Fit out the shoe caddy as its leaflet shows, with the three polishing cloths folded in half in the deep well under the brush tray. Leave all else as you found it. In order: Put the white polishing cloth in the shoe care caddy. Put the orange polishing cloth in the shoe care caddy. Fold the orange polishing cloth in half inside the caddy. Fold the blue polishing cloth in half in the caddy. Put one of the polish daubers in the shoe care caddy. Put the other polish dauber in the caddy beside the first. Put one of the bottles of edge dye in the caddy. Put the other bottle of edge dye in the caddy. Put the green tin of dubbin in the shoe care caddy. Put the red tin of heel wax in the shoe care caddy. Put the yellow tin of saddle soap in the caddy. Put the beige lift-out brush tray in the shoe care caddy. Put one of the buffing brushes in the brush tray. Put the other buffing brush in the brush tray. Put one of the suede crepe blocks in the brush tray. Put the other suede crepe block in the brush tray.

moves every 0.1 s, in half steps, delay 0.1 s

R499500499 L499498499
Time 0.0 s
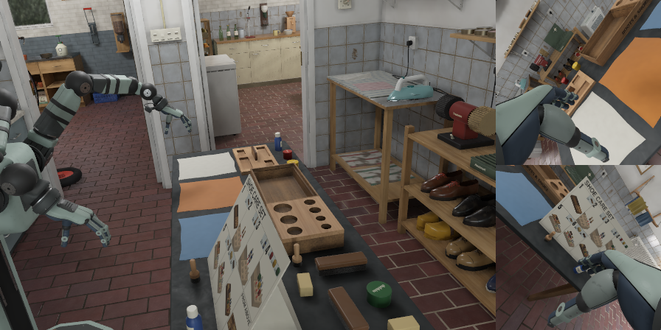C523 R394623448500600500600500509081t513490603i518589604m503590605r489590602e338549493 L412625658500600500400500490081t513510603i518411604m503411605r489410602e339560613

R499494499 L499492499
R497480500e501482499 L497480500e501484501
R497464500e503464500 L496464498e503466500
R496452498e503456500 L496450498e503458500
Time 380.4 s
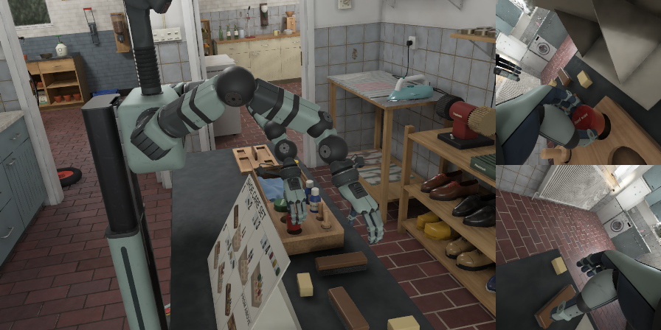C523 R557631455500600500549500413076t513495605i518584605m503584605r489584602e487546478 L520654511500600500480500598037t513486604i518436606m503436605r489442603e487572591

L497498506t501486498i499508498
hold
hold
L499500501
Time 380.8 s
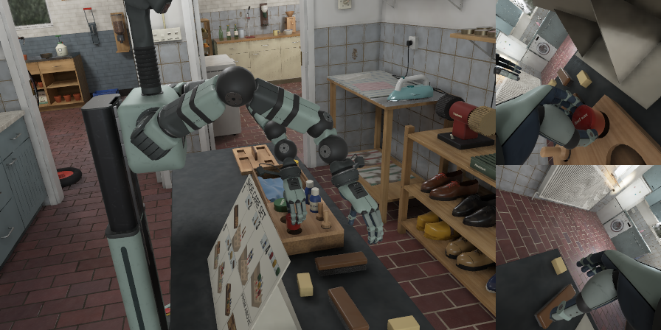C523 R557631455500600500549500413076t513495605i518584605m503584605r489584602e487546478 L520654512500600500480500598037t513486604i518436606m503436605r489442603e487571591

L499502501
L497506500
L497508500
L499508501
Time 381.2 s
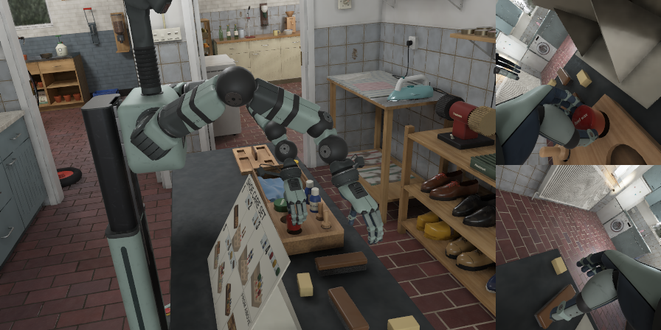C523 R557631455500600500549500413076t513495605i518584605m503584605r489584602e487546478 L520655512500600500480500598037t513486604i518436605m503436605r489442603e487572591

L499508501
L499506501
L499502501
L499500501
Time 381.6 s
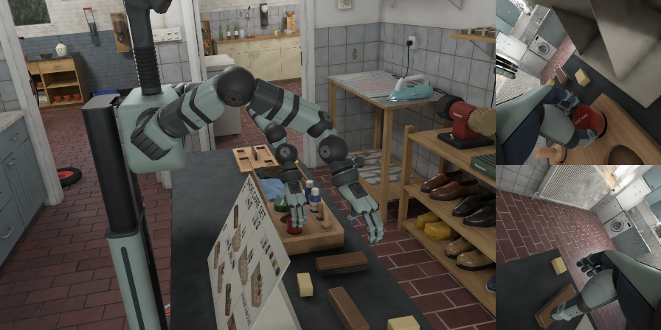C523 R557631455500600500549500413076t513495605i518584605m503584605r489584602e487546478 L520657511500600500480500598037t513486604i518436605m503436605r489442603e487574590

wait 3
L497498503
L497500503
L496502504
L496502504
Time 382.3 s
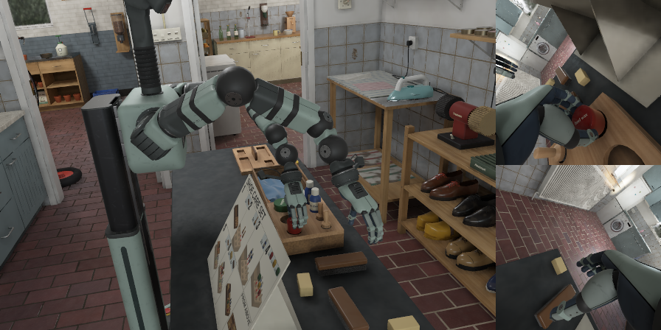C523 R557631455500600500549500413076t513495605i518584605m503584605r489584602e487546478 L520657511500600500480500598037t513486604i518436605m503436605r489442603e487574590

L497504503
L499506501
L497506500
L496504501
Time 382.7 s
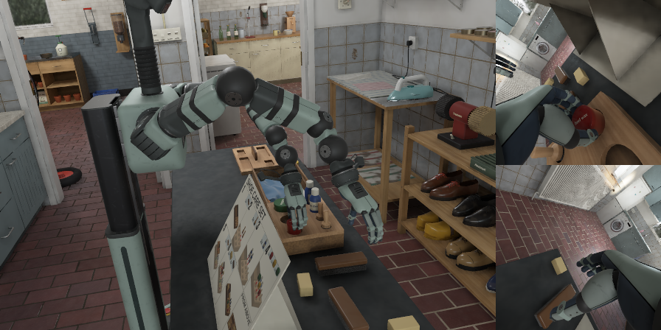C523 R557631455500600500549500413076t513495605i518584605m503584605r489584602e487546478 L520659511500600500480500598037t513486604i518436605m503436605r489442603e487575590

L497504503
L497506503
L499504501
L499502501
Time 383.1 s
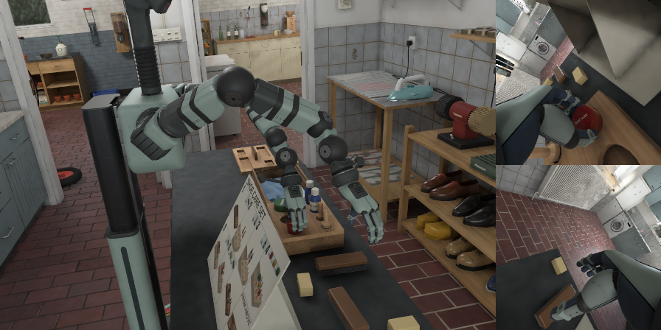C523 R557631455500600500549500413076t513495605i518584605m503584605r489584602e487546478 L520660511500600500480500598037t513486604i518436605m503436605r489442603e487576590

L497500503
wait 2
Lt500489499i500506500m501505499
Lt500496500i500502500m500502500
Lt500501500i500499500m500499500
Lr500499500
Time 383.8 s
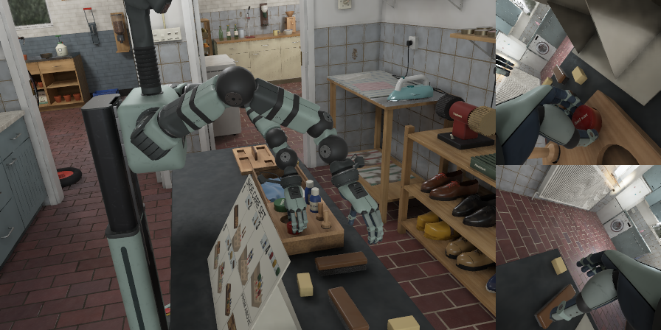C523 R557631455501600500549500413076t513495605i518584605m503584605r489584602e487546478 L520661511500600500480500598040t513488605i518435605m503435606r489442603e487576589

Lt500501500i500499500m500499500r500498500
Li500499500m500499500
Lt500503500i500497500m500497500r500496500
Lt500506500i500494500m500493500r500492500
Lt500509500i500491500m500491500r500486500
Lt500507500r500486500
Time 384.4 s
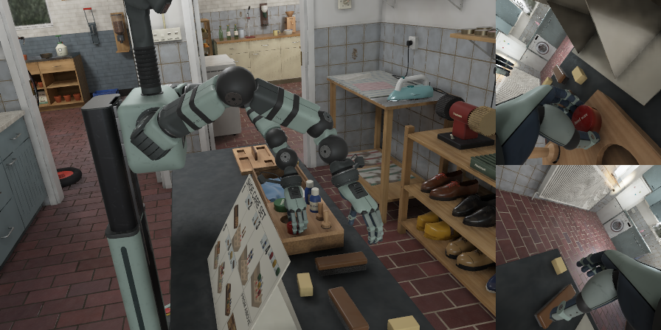C523 R557631455500600500549500413076t513495605i518584605m503584605r489584602e487546478 L520661511500600500480500598046t513490605i518432605m503432605r489438603e487577589

hold
hold
Lm501499500
hold
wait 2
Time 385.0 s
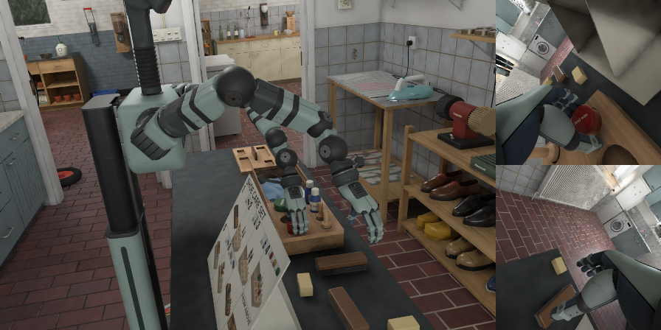C523 R557631455500600500549500413076t513495605i518584605m503584605r489584602e487546478 L520661511500600500480500598060t513497605i518425605m504425605r489424603e487577589

L497496503
L497490503
L497482503
L497476503
L497472503
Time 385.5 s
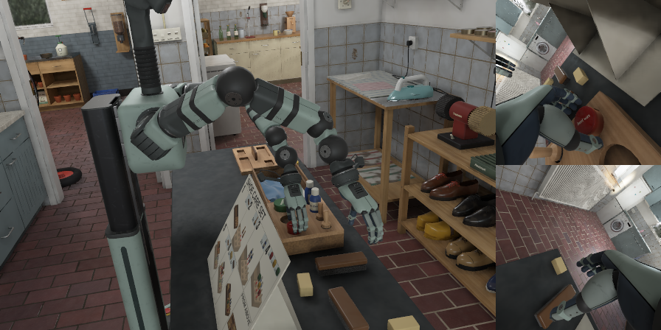C523 R557631455500600500549500413076t513495605i518584605m503584605r489584602e487546478 L520658512500600500480500598060t513497605i518425605m504425605r489424603e487575590

L497468503
L499468501e500488506
L497474503
L497482503
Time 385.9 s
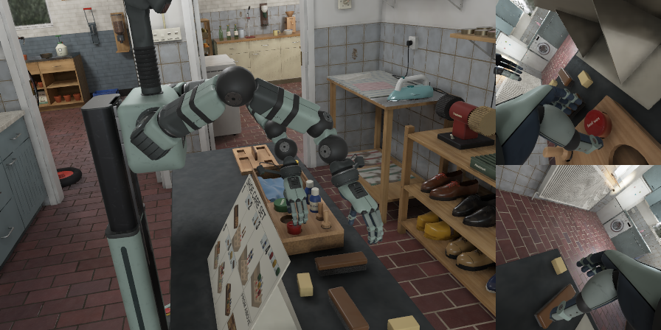C523 R557631455500600500549500413076t513495605i518584605m503584605r489584602e487546478 L520653512500600500480500598060t513497605i518425605m504425605r489424603e487571591

L497488503
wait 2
L499498501
hold
L497498503t500502500i500498500m500498500r500498500
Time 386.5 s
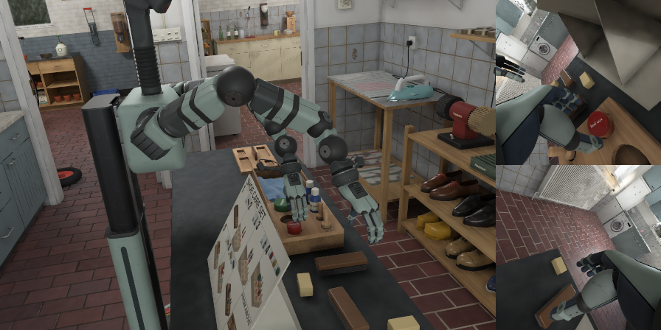C523 R557631455500600500549500413076t513495605i518584605m503584605r489584602e487546478 L520650512500600500480500598060t513497605i518425605m504425605r489424603e487569592

L496498510t500505500i500494500m500494500r500494500
L495494521t500508500i500492500m500491500r500491500
L492492538500496500500i500493500
L489488552500494500500t500504500
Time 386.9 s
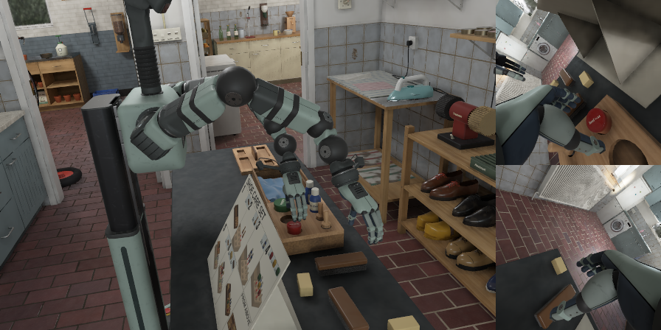C523 R557631455500600500549500413076t513495605i518584605m503584605r489584602e487546478 L520650515500600500480500598073t512503605i518418606m504418606r489417603e488568594

L486486566500494500500
L484486573500492500500
L485486577500490500500e501482574
L487486579500486500500e497482575
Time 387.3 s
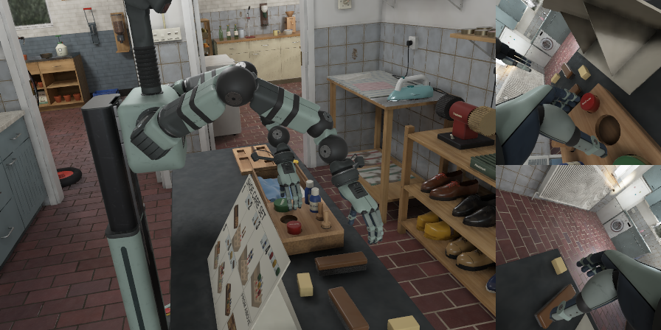C523 R557631455500600500549500413076t513495605i518584605m503584605r489584602e487546478 L517647529500600500474500597078t512506605i518416606m504415605r489415603e488562607

L487488582500480500500
L488488583500474500500
L488490583500470500500
L489490585500468500500
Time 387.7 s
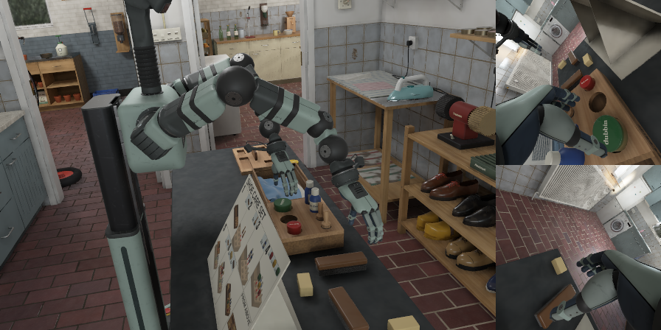C523 R557631455500600500549500413076t513495605i518584605m503584605r489584602e487546478 L514645546500600500458500591078t512506605i518416606m504415605r489415603e486558623

L491490586500468500500
L491490586501466501500e474488563
L492492585501466501500e473492559
L495494579501468499500e473494553
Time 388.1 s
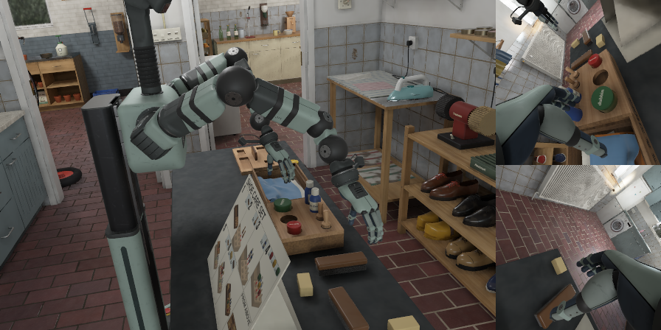C523 R557631455500600500549500413076t513495605i518584605m503584605r489584602e487546478 L512643565500600500437500577078t512506605i518416606m504415605r489415603e481554638

L501496576501468499500
L505498572500466500500
L511498567500466500500
L512502565500466500500
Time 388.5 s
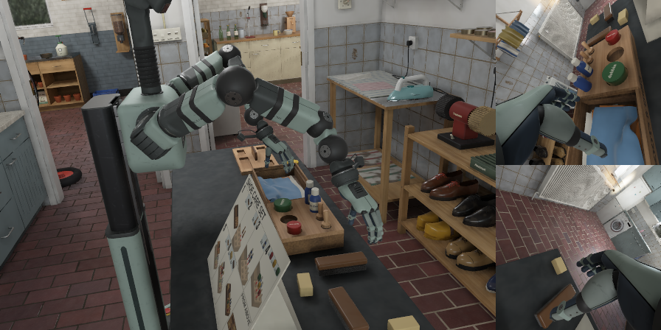C523 R557631455500600500549500413076t513495605i518584605m503584605r489584602e487546478 L513642581500600500419501559078t512506605i518416606m504415605r489415603e474552649

L514502564500466500500
L514500567501468501500
L514500567500468500500
L515502565500466500500
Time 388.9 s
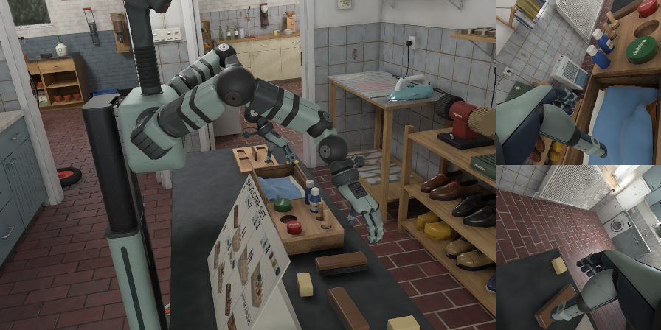C523 R557631455500600500549500413076t513495605i518584605m503584605r489584602e487546478 L516643594500600500408500540078t512506605i518416606m504415605r489415603e470551655

L514502564500466500500
L514500564501466499500e488506517
L512500565501466499500
L512502565500466500500
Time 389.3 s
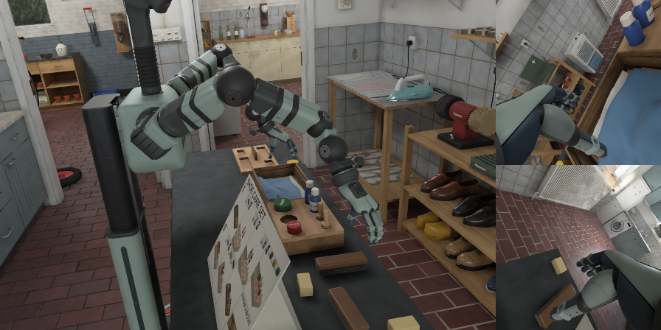C523 R557631455500600500549500413076t513495605i518584605m503584605r489584602e487546478 L520643610500600500401500511078t512506605i518416606m504415605r489415603e466552659

L514502564500466500500
L515500565500468500500
L514500564501468501500
L512502565501466501500
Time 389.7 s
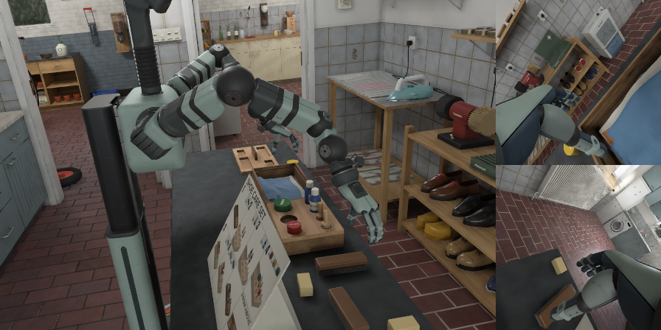C523 R557631455501600500549500413076t513495605i518584605m503584605r489584602e487546478 L523644624500600499401500486078t512506605i518416606m504415605r489415603e463552662

L514502564501466499500
L514500564501466499500
L514500564500466500500e501512504
L514502564500468500500
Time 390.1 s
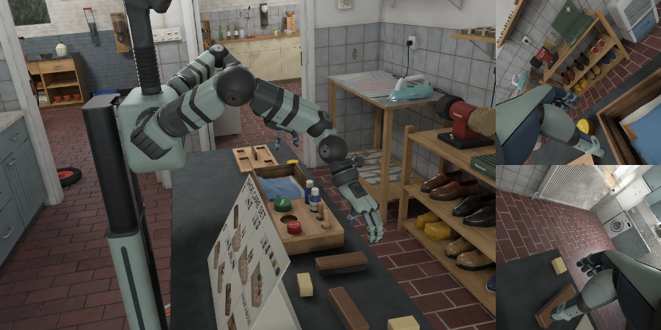C523 R557631455501600500549500413076t513495605i518584605m503584605r489584602e487546478 L526644639500600500408500461078t512506605i518416606m504415605r489415603e462552663

L513506560500470500500
L513508554500472500500
L512514547501476499500
L512520538501480499500
